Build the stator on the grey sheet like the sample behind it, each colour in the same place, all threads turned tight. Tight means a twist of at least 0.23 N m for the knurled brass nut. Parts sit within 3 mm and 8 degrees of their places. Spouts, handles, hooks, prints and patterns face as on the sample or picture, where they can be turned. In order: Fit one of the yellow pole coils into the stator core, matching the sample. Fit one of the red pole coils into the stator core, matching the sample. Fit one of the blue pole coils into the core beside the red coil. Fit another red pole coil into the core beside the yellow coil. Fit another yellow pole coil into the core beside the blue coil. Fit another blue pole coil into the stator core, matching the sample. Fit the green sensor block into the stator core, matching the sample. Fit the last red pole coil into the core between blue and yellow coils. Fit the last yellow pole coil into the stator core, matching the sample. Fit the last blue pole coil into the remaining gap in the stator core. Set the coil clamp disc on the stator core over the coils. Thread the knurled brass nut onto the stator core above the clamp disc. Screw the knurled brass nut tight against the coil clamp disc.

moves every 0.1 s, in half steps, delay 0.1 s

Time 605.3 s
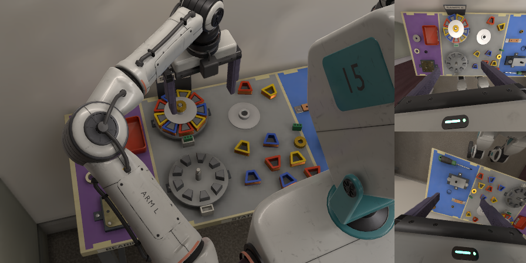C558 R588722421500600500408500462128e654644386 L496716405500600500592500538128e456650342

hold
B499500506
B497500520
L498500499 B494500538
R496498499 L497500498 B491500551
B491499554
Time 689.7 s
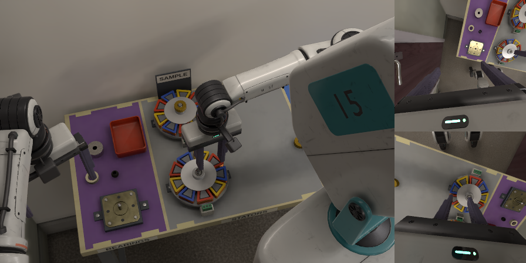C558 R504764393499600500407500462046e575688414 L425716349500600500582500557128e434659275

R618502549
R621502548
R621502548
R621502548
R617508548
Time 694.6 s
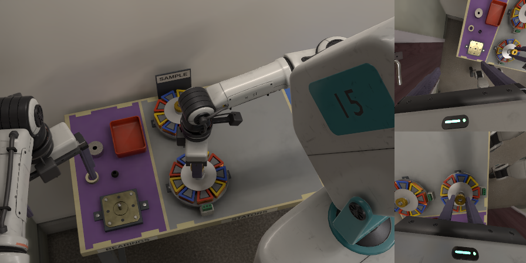C558 R493765388500600500498500400033e565690409 L425716349500600500582500557128e434659275

hold
hold
hold
R503502500
R504506501
R503512500
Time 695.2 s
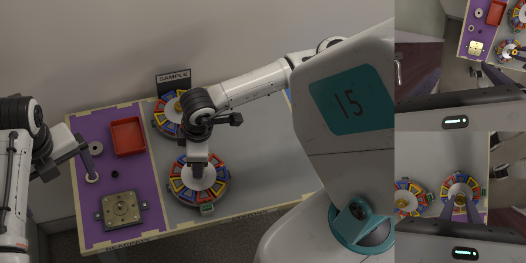C558 R493766388500600500497500400033e565690409 L425716349500600500582500557128e434659275

R500512500
R500512500
R500510500
R500510500
R500508500
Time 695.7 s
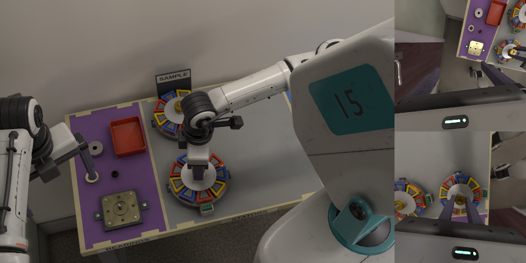C558 R493769388500600500497500400033e565692409 L425716349500600500582500557128e434659275

hold
hold
R500504500500532500504
R500504500500566500500
R500504500498590499500
R500504500498606499500e498500499
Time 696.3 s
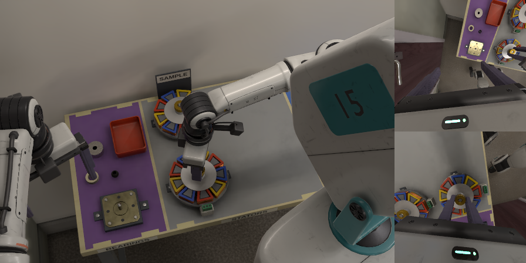C558 R493769388499600500474500404033e565692409 L426716349500600500582500557128e434659275

R500504500500614500500
R500504500500616500500
R500504500500616500500
R500504500500616500500
R500504500500614500500
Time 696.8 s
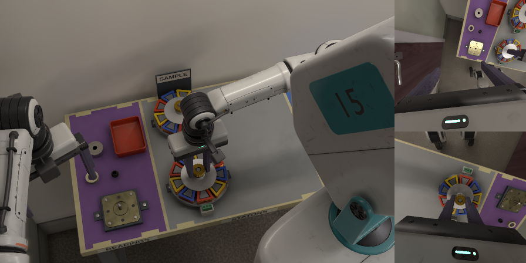C558 R493769388500600500403500475033e565692409 L425716349500600500582500557128e434659275

R500504500499614502500
R500504500499616502500
R500504500500616500500
R498504499500616500500
R498504499500616500500e500498500
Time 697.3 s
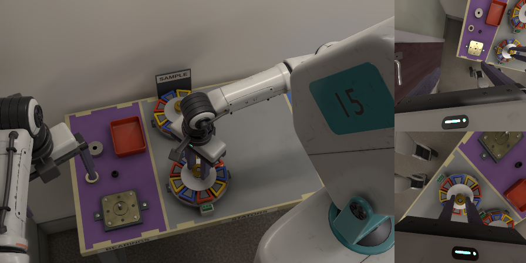C558 R493769388500600500433500574033e565693409 L425716349500600500582500557128e434659275

R500504500500614500500
R500502500500614500500
R500502500500616500500
R500502500499616502500
R500502500500614500500
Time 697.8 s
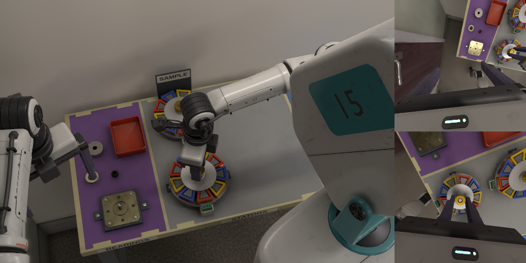C558 R493769388500600500535500594033e565694409 L425716349500600500582500557128e434659275

R500502500500614500500
R500502500500614500500
R500502500500614500500
R500502500500616500500
R500502500500616500500
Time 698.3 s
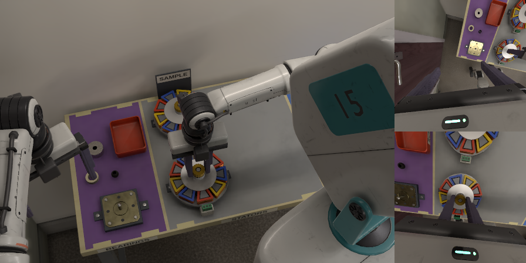C558 R493769388500600500599500512033e565695409 L425716349500600500582500557128e434659275

R500502500500614500500
R500502500500610500511
R500502500500590500500
R500502500500564500500
R500502500500534500500
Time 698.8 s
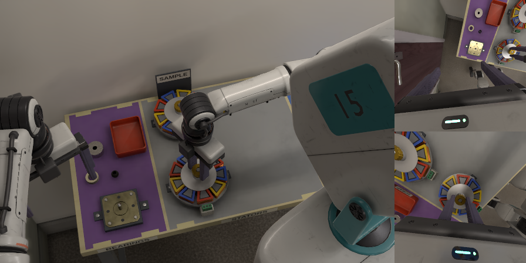C558 R493770388500600500562500422033e565697408 L425716349500600500582500557128e434659275

hold
hold
hold
hold
R500498500500468500500
R500498500500432500500
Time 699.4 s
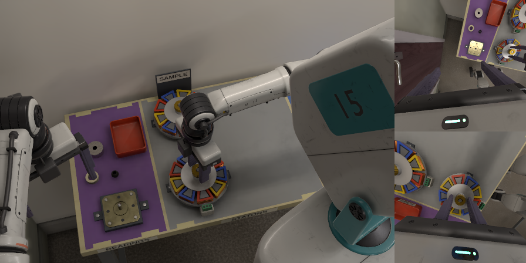C558 R493770388500600500550500413044e565697408 L425716349500600500582500557128e434659275

R500500500500408500500
R500500500500392500500
R500500500500386500500
R500500500500384500500
R500500500499384502500
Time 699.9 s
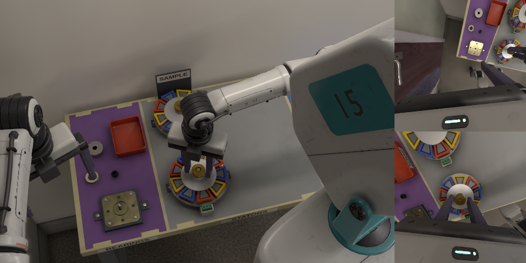C558 R493770388500600500599500483044e565696409 L425716349500600500582500557128e434659275

R498500499499384502500
R500500500500384500500
R500500500502384501500
R500500500502384501500
R500500500500382500500
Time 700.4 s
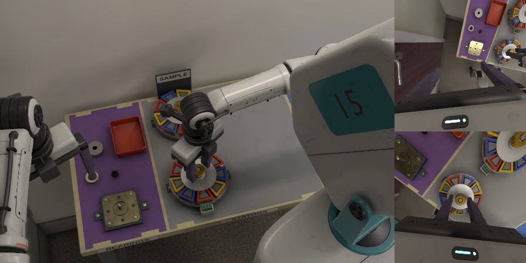C558 R493770388500600500559500581044e565694409 L425716349500600500582500557128e434659275

R500500500500382500500
R500500500500384500500
R500500500500384500500
R500500500500384500500
R500500500500384500500
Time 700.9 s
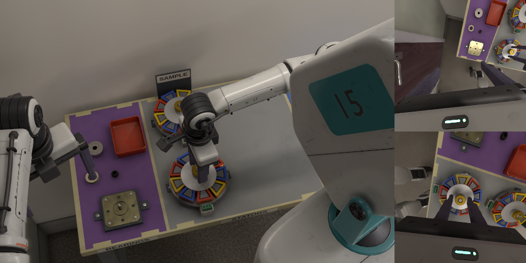C558 R493770388500600500463500593044e565693409 L425716349500600500582500557128e434659275

R500500500500384500500
R500500500500384500500
R500500500500384500500
R500500500500384500500
R500500500500384500500
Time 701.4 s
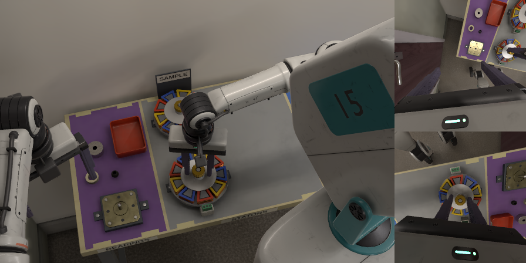C558 R493770388500600500400500508044e565693409 L425716349500600500582500557128e434659275

R500500500500384500500
R500500500500384500500
R500500500502384501500
R500500500502388501483
R500500500500408500500
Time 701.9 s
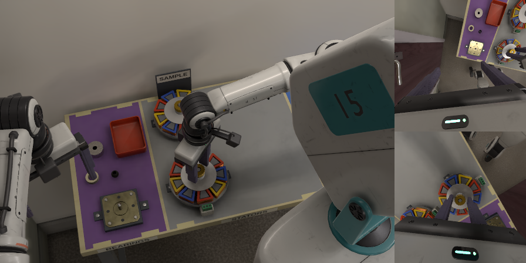C558 R493770388500600500458500409044e565692409 L425716349500600500582500557128e434659275

R500500500500434500500
R500500500500466500500
R500500500500490500500
R500500500
hold
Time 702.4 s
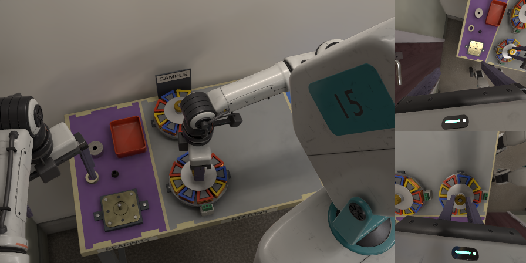C558 R493770388500600500508500400033e565692409 L425716349500600500582500557128e434659275

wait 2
R500500500500532500500
R500500500500566500500
R500500500500592500500
R500500500500608500500
R500500500500614500500
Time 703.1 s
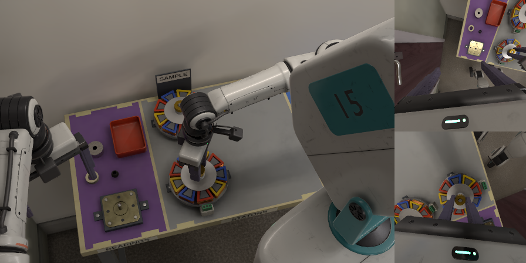C558 R493770388499600500465500406033e565692409 L425716349500600500582500557128e434659275

R500500500498616499500
R500500500498618499500
R500500500500618500500
R500500500500616500500e500496500
R500500500500616500500
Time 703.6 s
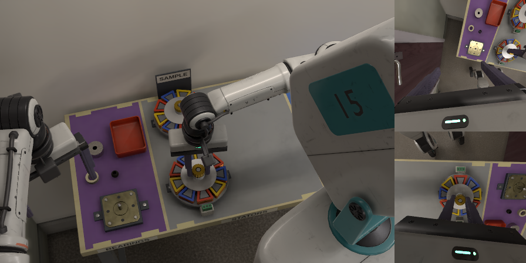C558 R493770388500600500400500500033e565693409 L425716349500600500582500557128e434659275

R500500500500616500500
R500500500500616500500
R500500500500616500500
R500500500500616500500
R500500500500618500500
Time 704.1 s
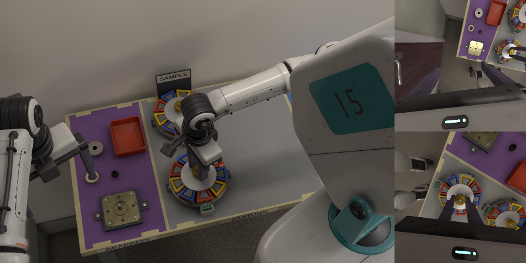C558 R493770388500600500455500590033e565693409 L425716349500600500582500557128e434659275

R500500500500618500500
R500500500500616500500
R500500500500610500500
R500500500500584500500
R500500500500554500500
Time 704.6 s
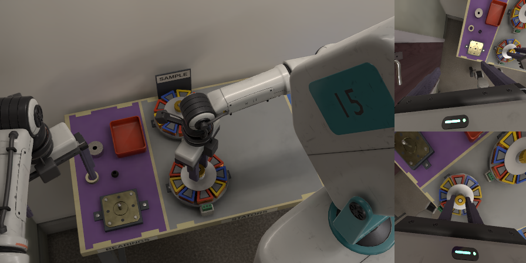C558 R493770388500600500557500582033e565695409 L425716349500600500582500557128e434659275

R500500500500542500500
R500500500500540500500
R500500500500538500500
R500500500500538500500
R500500500500538500500
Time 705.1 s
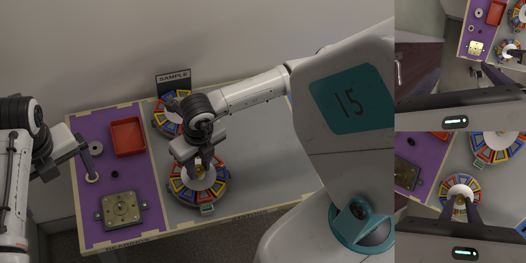C558 R493770388500600500582500557033e565695408 L425716349500600500582500557128e434659275

R500500500500538500500
R500500500500538500500
R500500500500538500500
R500500500500538500500
R500500500500544500500
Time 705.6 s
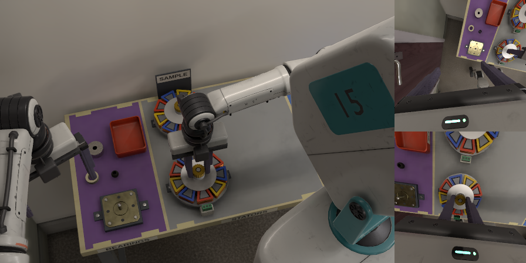C558 R493770388500600500597500523033e565696408 L425716349500600500582500557128e434659275

R500500500500572500500e502496501
R500500500500594500500
R500500500500580500500
R500500500500554500500
R500500500500542500500
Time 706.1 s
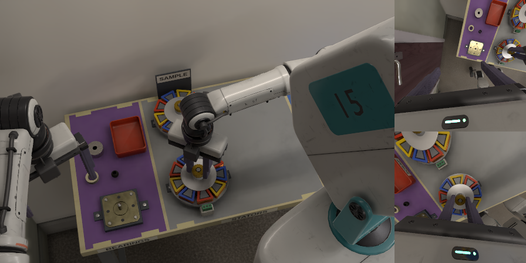C558 R493770388500600500589500455033e565696408 L425716349500600500582500557128e434659275

R500500500500538500500
R500500500500538500500
R500500500500540500512
R500500500500546500500
R500500500500548500500
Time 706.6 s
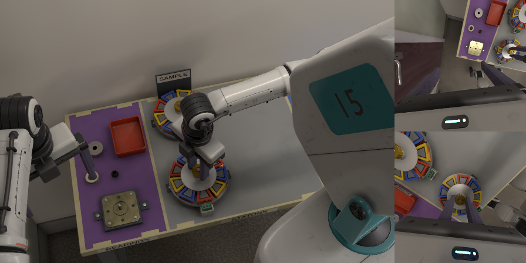C558 R493770388500600500565500424033e565697408 L425716349500600500582500557128e434659275

R500500500500532500500
hold
hold
hold
hold
R500500500500468500500
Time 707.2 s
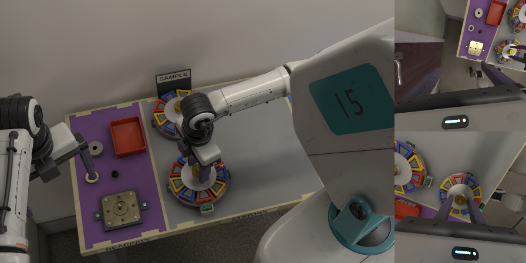C558 R493770388500600500550500413045e565697408 L425716349500600500582500557128e434659275

R500500500500432500500
R500500500500408500500
R500500500500392500500
R500500500500386500500
R500500500499384502500
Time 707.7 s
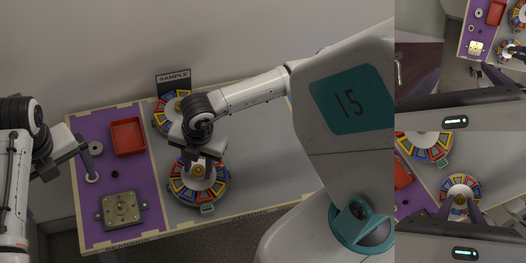C558 R493770388500600500596500472045e565696408 L425716349500600500582500557128e434659275

R500500500499384502500
R500500500502384501500
R500500500502384501500
R500500500500382500500
R500500500500384500500
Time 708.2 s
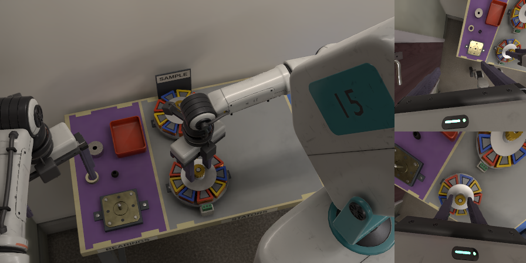C558 R493770388500600500567500574045e565695409 L425716349500600500582500557128e434659275

R498498499500384500500
R500498500500384500500
R500500500500384500500
R500502500500384500500
R500500500500384500500
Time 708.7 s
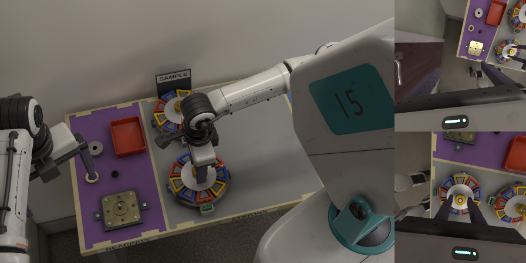C558 R493770388500600500464500593045e565693409 L425716349500600500582500557128e434659275

R500500500500384500500
R500500500500382500500
R500500500500382500500
R500500500500384500500
R500500500500384500500
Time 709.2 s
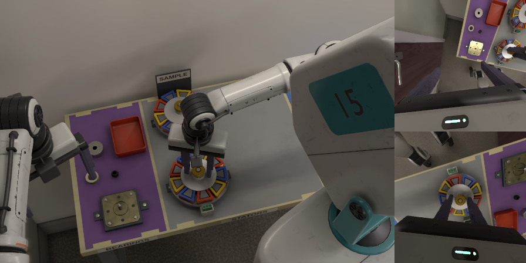C558 R493770388500600500400500508045e565693409 L425716349500600500582500557128e434659275

R500500500500384500500
R500500500500384500500
R500500500500384500500
R500500500500384500500
R500500500500388500482
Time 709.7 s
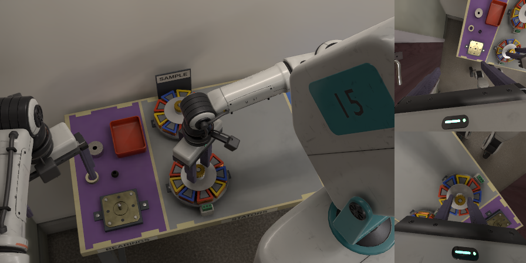C558 R493770388500600500439500421045e565692409 L425716349500600500582500557128e434659275

R500500500502408501500
R500500500502436501500
R500500500500466500500
R500500500
hold
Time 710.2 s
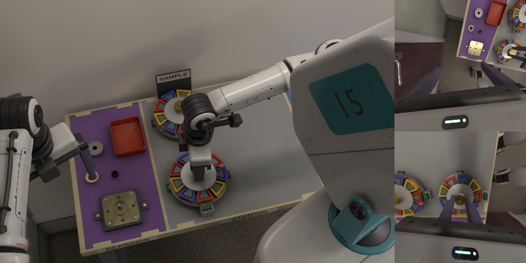C558 R493770388500600500509500400033e565692409 L425716349500600500582500557128e434659275

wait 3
R500500500500532500500
R500500500500566500500
R500500500498592499500
R500500500498608499500
R500500500500616500500
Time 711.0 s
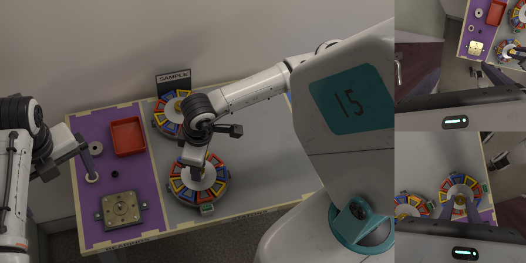C558 R493770388500600500475500403033e565692409 L425716349500600500582500557128e434659275

R500500500500616500500
R500500500500616500500
R500500500500616500500
R500500500500616500500
R500500500500618500500
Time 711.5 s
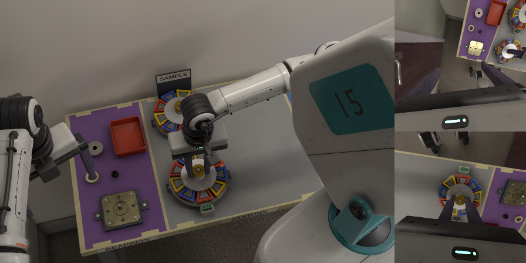C558 R493770388500600500401500489033e565693409 L425716349500600500582500557128e434659275

R500500500500618500500e500498500
R500500500500616500500
R500500500500616500500
R500500500500616500500
R500500500500616500500
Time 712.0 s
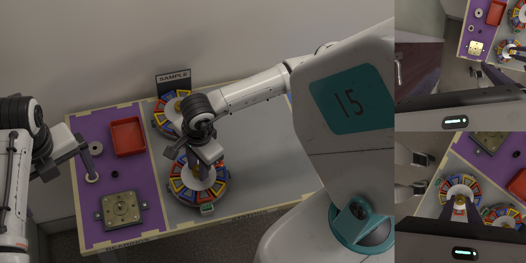C558 R493770388500600500446500584033e565693409 L425716349500600500582500557128e434659275

R500500500500616500500
R500500500500618500500
R500500500500618500500
R500500500500616500500
R500500500500616500500
